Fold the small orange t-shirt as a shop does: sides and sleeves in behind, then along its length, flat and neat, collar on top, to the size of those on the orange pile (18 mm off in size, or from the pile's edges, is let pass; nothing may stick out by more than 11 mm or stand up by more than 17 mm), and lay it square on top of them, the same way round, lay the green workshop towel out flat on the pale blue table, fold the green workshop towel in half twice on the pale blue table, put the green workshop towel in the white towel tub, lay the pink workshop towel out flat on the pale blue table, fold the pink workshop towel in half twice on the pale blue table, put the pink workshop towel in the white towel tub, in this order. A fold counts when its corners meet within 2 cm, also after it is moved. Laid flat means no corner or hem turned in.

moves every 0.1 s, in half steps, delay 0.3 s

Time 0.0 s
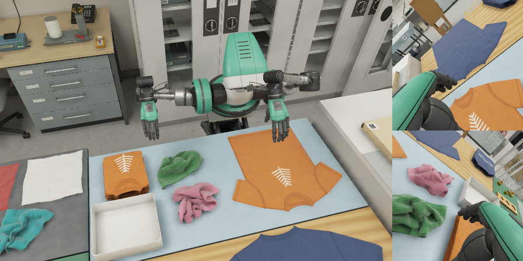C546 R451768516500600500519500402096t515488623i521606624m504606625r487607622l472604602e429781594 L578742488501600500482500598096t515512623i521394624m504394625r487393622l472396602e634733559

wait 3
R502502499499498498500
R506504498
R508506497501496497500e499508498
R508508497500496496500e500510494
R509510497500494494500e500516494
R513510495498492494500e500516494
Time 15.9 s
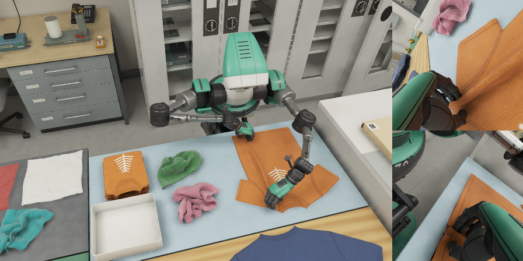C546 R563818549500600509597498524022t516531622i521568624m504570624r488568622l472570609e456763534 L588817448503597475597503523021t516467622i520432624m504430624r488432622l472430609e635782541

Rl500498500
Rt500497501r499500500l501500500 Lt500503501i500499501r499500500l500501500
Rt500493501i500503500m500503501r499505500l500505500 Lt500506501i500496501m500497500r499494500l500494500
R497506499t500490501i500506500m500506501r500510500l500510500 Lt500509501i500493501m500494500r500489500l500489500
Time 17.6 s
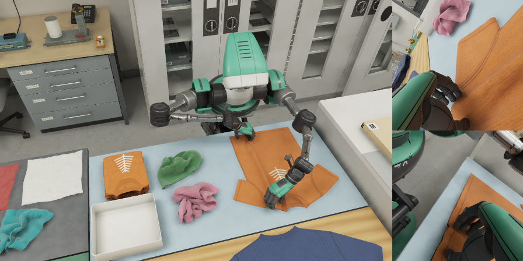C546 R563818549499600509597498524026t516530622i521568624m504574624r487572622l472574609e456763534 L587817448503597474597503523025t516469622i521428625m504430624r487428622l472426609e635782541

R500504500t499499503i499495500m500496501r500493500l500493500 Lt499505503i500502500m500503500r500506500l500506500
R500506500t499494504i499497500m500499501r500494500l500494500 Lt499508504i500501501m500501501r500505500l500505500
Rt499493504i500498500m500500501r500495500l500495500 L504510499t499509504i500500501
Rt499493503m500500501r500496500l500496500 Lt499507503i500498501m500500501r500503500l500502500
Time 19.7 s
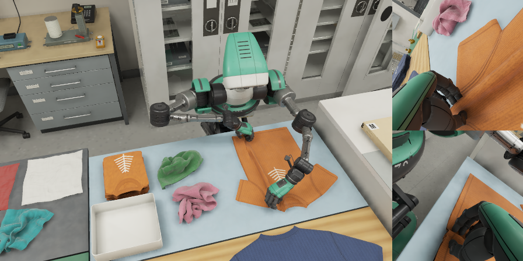C546 R562818549499600510597498524002t517545619i521560623m504564623r487565622l472567609e456763534 L587817447503597475597503523006t516459621i521439623m504436624r488437622l472434609e635782541

R500506500t501503500i500493499r500497500l500497500 Lt500496499i499505499m500502500r500503500l500503500
Rt500499501i500495499m500499500r500497500l500497500 Lt500499500i500503499r500503500l500503500
Rt500496502i500497500m500499501r500497500l500497500 Lt500502501i500502500m500501500
Rt499496502m500500501 L504512499i500501500
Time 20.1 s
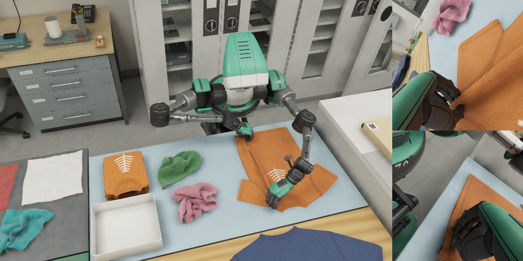C546 R563818549500600509597498524000t516547619i520560624m504561623r487561621l472563609e456763534 L587817448503597475597503523002t516457620i521441624m504439624r488440622l472437609e635782541

Rt499493503i500499500m500501501r500501500l500501500 Lt499505502i500500501m500500501r500498500l500498500
Rt499489504i501502501m500503502r500501500 Lt499508503i501496501m500498501r500499500l500499500
Rt500498501i500498499m500501501r500498500l500499500 Lt500496499i500502500m500501500r500501500l500501500
Rt501508498i500493498m500498500 Lt502482493i500508497m500505498
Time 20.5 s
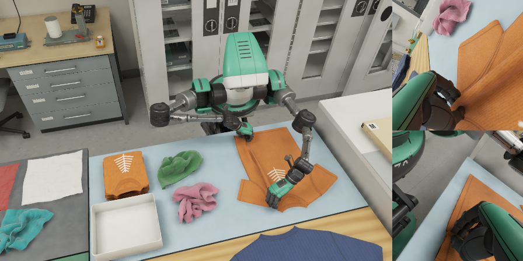C546 R563818550500600509597498524001t516544621i520559625m504560624r487559622l472560609e456763534 L587817448503597474597503523004t516460622i520441624m504439624r488442622l472440609e635782541

Rt501512495i500491497m500497499 Lt503477490i500511496m500507497
R499506498t502520490i499487495m500494498 Lt504474487i500514495m500508497
Rt503526486i499483493m500493497r500498500l500499500 Lt504473485i499515494
Rt504526486 Lt504472485i499516494m501508497r500501500l500501500
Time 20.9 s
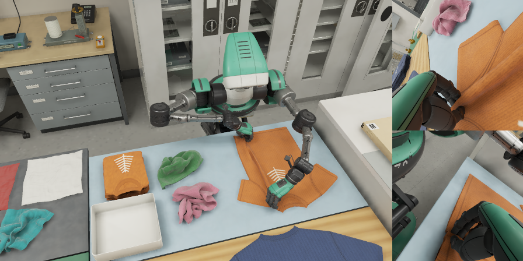C546 R563818550500600509597498524000t516544621i521558624m504559624r487558622l472559609e456763534 L587817448503597474597503523001t516458622i521442623m504441624r488443622l472440609e635782541

Ri499482493m501494498l500498500 Lt504472484i499517493m501509496r500502500l500502500
Rt504526485i499481492m501493498r500498500 L503510497t504471484i500518493
Rt504526485i499480492l501498500
Rm500492497
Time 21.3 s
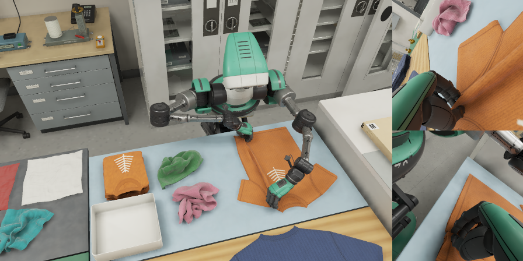C546 R563818549500600509597498524000t516546621i521559625m504557623r487556622l472557609e456763534 L587817448503597475597503523001t515457622i519441624m505442624r488444622l472442609e635782541

Rt503527484r500498500 Lr500501500l500501500
Ri500479491l500499500
hold
Rl500499500
Rt503525485i492483493m501492497l500499500 Lm500510496
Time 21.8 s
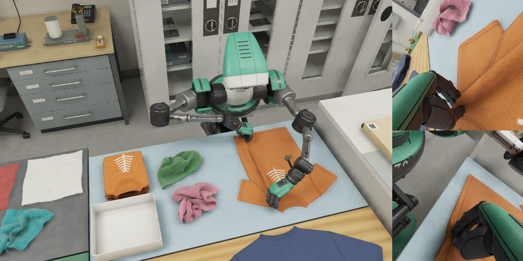C546 R563818549500600509597498524000t516547621i523558625m504556623r487554622l473556609e456763534 L588817448503597475597503523001t516457622i520441624m505441624r488445622l472443609e635782541

Ri491485493r500499500
Ri492484493 Lt504471483
Ri495482492l500499500 Lt504470483i500519493
hold
